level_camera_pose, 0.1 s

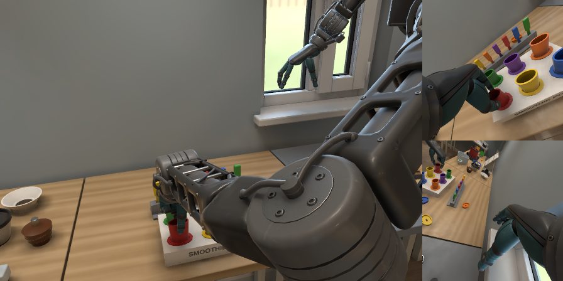R 296 275 1098, 0 100 0, -100 0 1, 96, tips 15 -12 123, 21 106 124, 4 106 125, -13 107 122. L -95 476 611, -4 100 -1, 31 1 -95, 13, tips 16 -26 124, 16 -64 126, 6 -45 63, -10 -43 56. Base. Camera 568, -1 40 92, 100 4 0
R574569524500600500400500501096t500500500i500500500m500500500r500500500 L476619403496600499531501405013t500500500i500500500m500500500r500500500 B500500500

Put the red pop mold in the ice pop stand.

L476619403496600499531501405012t499501500i500499500r500501500
